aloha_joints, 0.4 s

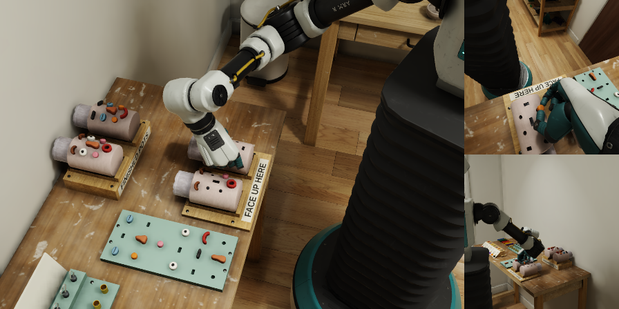R joints 3 46 97 74 -104 -48, 301 -396 87, -45 -12 -88, 34 89 -30, 2, tips 18 34 106, 18 58 108, 7 44 67, -10 42 59, -22 40 54. Torso joints 446. Base. Camera 948 95 1107, -50 -38 -78, -61 79 1
[0.057, 0.809, 1.700, 1.299, -1.815, -0.837, 0.03, 0.018, 0.034, 0.106, 0.018, 0.058, 0.108, 0.007, 0.044, 0.067, -0.010, 0.042, 0.059, -0.022, 0.040, 0.054, 0.446, 0.000, 0.000, 0.000]

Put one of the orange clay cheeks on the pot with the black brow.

[0.062, 0.802, 1.698, 1.292, -1.820, -0.838, 0.00, 0.017, 0.036, 0.105, 0.019, 0.055, 0.107, 0.007, 0.044, 0.067, -0.010, 0.042, 0.059, -0.021, 0.040, 0.054, 0.446, 0.000, 0.000, 0.000]
